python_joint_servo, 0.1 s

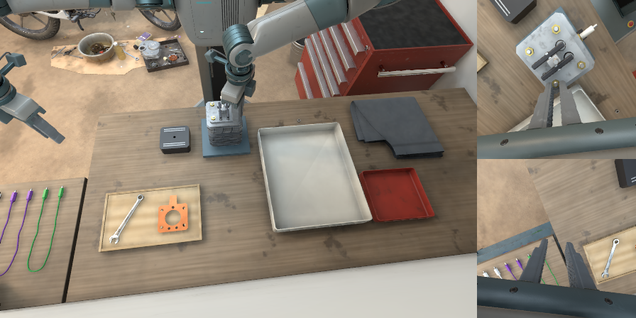R joints 124 67 -113 94 -77 98 -123, 558 -511 227, 0 0 -100, 52 85 0, 33. L joints 120 18 -110 110 -66 72 -37, 513 22 183, 0 0 -100, -87 50 0, 12. Torso joints 671. Base. Camera 973 -44 813, -43 7 -90, 12 99 2
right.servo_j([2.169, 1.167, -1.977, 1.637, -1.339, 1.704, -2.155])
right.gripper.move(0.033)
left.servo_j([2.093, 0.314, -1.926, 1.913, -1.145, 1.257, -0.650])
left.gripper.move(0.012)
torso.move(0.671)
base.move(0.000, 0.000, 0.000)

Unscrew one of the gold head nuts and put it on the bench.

left.servo_j([2.111, 0.309, -1.945, 1.920, -1.140, 1.236, -0.520])
left.gripper.move(0.000)
